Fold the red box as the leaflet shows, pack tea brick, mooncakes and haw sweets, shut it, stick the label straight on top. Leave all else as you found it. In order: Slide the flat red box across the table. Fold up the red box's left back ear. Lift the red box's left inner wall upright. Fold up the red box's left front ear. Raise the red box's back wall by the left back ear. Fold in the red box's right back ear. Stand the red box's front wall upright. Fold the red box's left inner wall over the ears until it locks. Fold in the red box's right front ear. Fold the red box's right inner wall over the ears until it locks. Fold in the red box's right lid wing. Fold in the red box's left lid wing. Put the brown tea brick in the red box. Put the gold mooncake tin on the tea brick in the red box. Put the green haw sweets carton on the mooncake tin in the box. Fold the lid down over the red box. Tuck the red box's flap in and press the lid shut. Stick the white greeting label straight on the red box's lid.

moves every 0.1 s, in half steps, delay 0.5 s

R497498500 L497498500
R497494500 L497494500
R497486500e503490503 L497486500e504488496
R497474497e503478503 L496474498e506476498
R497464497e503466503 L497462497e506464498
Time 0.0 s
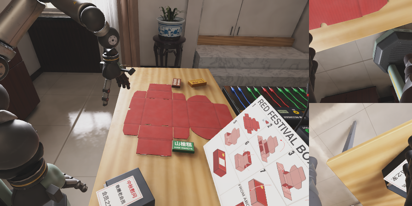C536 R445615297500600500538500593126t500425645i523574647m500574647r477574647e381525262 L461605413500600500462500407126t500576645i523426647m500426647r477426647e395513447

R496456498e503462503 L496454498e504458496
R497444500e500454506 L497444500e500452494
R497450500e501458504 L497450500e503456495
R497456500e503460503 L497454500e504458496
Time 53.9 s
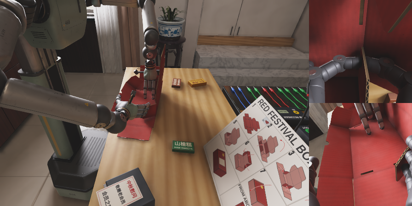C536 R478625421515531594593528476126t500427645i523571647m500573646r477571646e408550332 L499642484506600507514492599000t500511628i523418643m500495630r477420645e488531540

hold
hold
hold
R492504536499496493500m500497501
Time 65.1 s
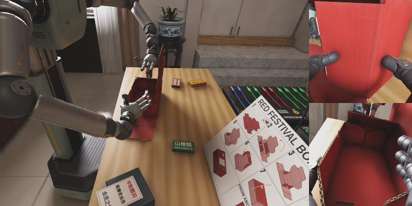C536 R480627433514504599595470487104t500437645i523560647m500559647r477563646e415564340 L494624482493567426511574566060t500539636i523399631m500461639r477399631e462539591

L500532497525496480500r500500499
L503528500520494480500t500496499i500500499
L504524502515496481500t500497499r500499499
L503522503514496482500i500499499r500498498
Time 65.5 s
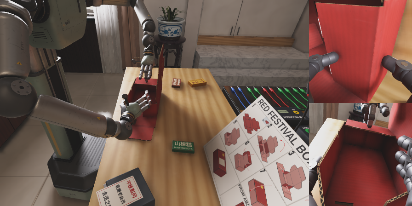C536 R480627433514504599595470488104t500437645i523560647m500559647r477563646e415564341 L494628480502584446516553583058t500539636i523400631m500462638r477400631e470535583

L501518504511496485500i500498498m500502499
L501512504507498486500m500503499
L502508506505498488500m500502498r500497497
L502508506504498489500t500499499m500502498
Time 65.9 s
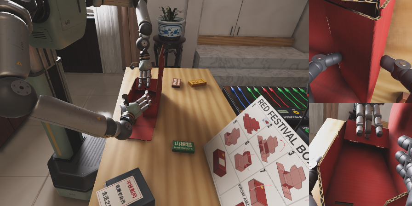C536 R480627433514504599595470488104t500437645i523560647m500559647r477563646e415564341 L495634480517591462520534592050t500535635i523401633m500467638r477403634e476536574

L501508507502498490500i500496497
L501508507501498492500t500499498m500502498r500496497
L501504507499500493500t500499498i500497497m500503498
L501504507498502491500t500498498i500499499m500504498r500497497
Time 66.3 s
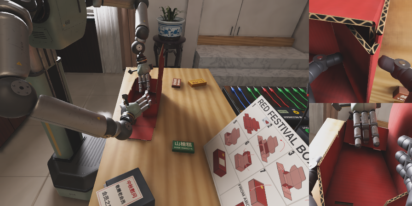C536 R480627433514504599595470488104t500437645i523560647m500559647r477563646e415564341 L496637481529591470521524595047t500534634i523405635m500469637r477405635e478538570

L501504507492502494500t500498498m500505497r500499499e486502523
L501504507486506496500t500497498i500504503m500506497
L499502508480510499500t500497499m500507497r500504503
L498500510477512499500t500494497m500510493r500504503
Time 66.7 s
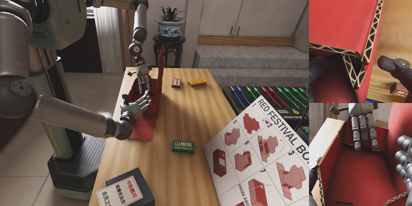C536 R480627433514504599595470487104t500437645i523560647m500559647r477563646e415564341 L496639482536589472521521595045t500533633i523403634m500469635r477405636e478540570

L499498508483508499500t500494497i500503502m500511493
Lt500491497m500514493r500503502
Li500502501m500513495
Lt500494499i500502501m500513495r500502501
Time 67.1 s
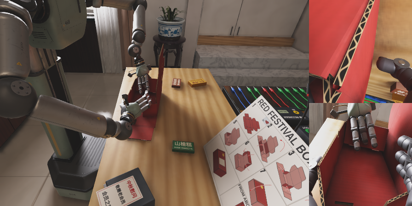C536 R480627433514504599595470487104t500437645i523560647m500559647r477563646e415564341 L497640483539586466525525593042t500531630i523403634m500471633r477403634e474541575

Lt500495499i500502501m500513495r500502501
Lt500494498m500514494r500502501
Lt500493498i500502501m500516493r500502501
L500502503497502500500t500492497m500517492r500502501
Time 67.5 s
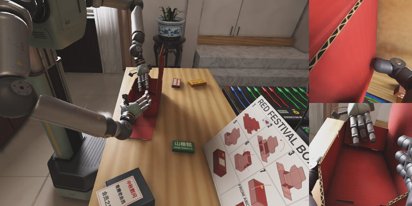C536 R481627434514504599595470487104t500437645i523560647m500559647r477563646e415564341 L497640483538581455530535589031t500524627i523407637m500475630r477407636e469542583

L498504504494504500500t500491497i500502501m500518491r500502501
Lt500491497m500518491
L497504503496502501500t500490497i500502501m500519490r500502501
L497504503m500520489
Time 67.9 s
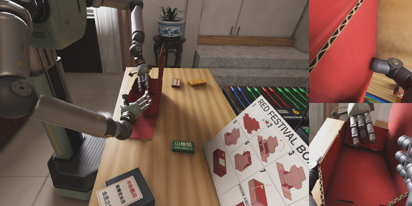C536 R481627434514504599595470488104t500437645i523560647m500559647r477563646e415564341 L497640484538581455530535589027t500522627i523410638m500477630r477409638e469542583

L497504503496502501500
Lt500489496i500502502m500521488r500502502
L497508503
L497514503t500489495i500503502m500522486r500502502
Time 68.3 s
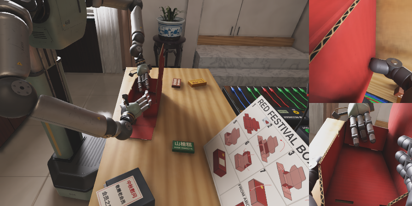C536 R481627433514504599595470488104t500437645i523560647m500559647r477563646e415564341 L497640484537580453531537588024t500520627i523412639m500478631r477412639e468542584

L496522501
L496532501496504501500t500488496i500503502m500523486r500502501
L496534501
Lt500487496i500503502m500521487
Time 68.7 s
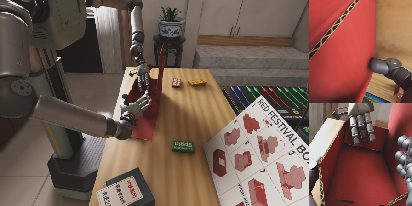C536 R481627433514504599595470488104t500437645i523560647m500559647r477563646e415564341 L497640484537580453531537588023t500520627i523413640m500479631r477413640e467543584

Rr500497501 Li500504502m500520487r500502501
L497530503
Lt500487495i500504502m500520486r500503501
hold
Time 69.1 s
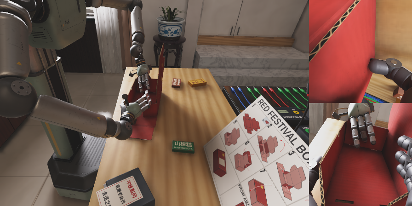C536 R480627433514504599595470488104t500437645i523560647m500559647r477564646e416564341 L497641484537581454530537588020t500520625i523414641m500482629r477415642e468543584

L496532501t500486495i500504502m500520486r500503501
L496534501
L496536501t500486494i500504502m500520485r500502501
L496540501
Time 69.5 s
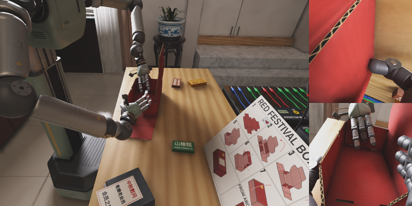C536 R480627433514504599595470488104t500438645i523560647m500559647r477564645e416565341 L497641484536582455529536589016t500519625i523416642m500485629r477417643e469543583

hold
hold
R501500499503500516500 L494536502
R506490498504500526500i500501500m500501500 L494534502
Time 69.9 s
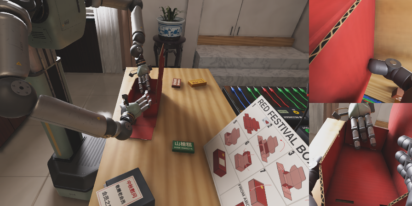C536 R480627433514504599595470488104t500438645i523560647m500559647r477564645e416565341 L497641484536582456528536589014t500519625i523418643m500486628r477420644e469543583

R509484498502500530500t500497500i500504500m500505500r500500501 L496530504
R511482498504498529500t500499500i500503500m500503500r500499501 L496528504
R517484498503498524500t500496501i500505500m500506500r500503501 L497524503
R523490499502500517500t500497500r500504500 L497522503
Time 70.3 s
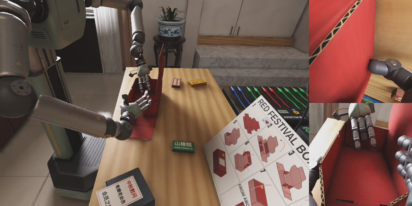C536 R480627433514504599595470488103t500438645i523560647m500559647r477564645e416565341 L497641484536582456528536589013t500519624i523420644m500488628r477422645e469543582

R527494500t500498500
R526498499r500504500
R518500500r500504499
hold
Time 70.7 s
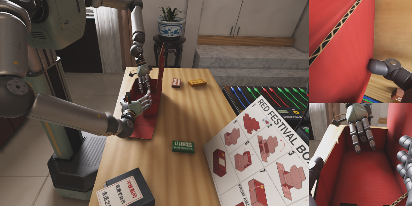C536 R482623433513503599598486488110t500434645i523562647m500562647r477563646e415563340 L497641484536582456528535589012t500518624i523420644m500489627r477422645e469543583

R503504500500500503500m500500499r500505498 L496522501
Rr500506498
Rm500501499 Lt500487496i500503501m500515489r500501501
R508504501r500507497 L497526503t500490497m500511492
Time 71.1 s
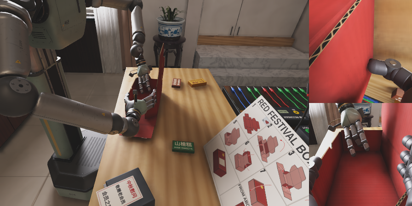C536 R487621432513503599599493488116t500433645i523566647m500566647r477565647e417564341 L497641484536582455528536589011t500518625i523420644m500489627r477422645e468543583

R513504499m500502499 L498530504t500493499m500508494
R511504501m500503499r500508497 L498536504t500494500m500506496r500501500
Rr500510497 L500538506t500495500m500504496
Rm500504499r500511497 L500540506t500496501m500503497
Rm500504499r500511496
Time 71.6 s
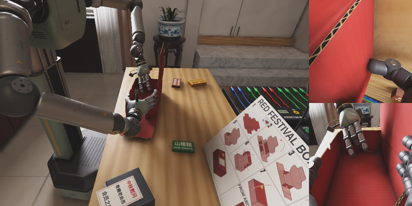C536 R488621432513503599599494488115t500432645i523566647m500565647r477564648e418564341 L497641484536582455528536589011t500518625i523420644m500489627r477422645e468543583

Rr500511496 Lt500497501m500502498
Rm500500501 L500538506
Rm500499501 Lm500501499
hold
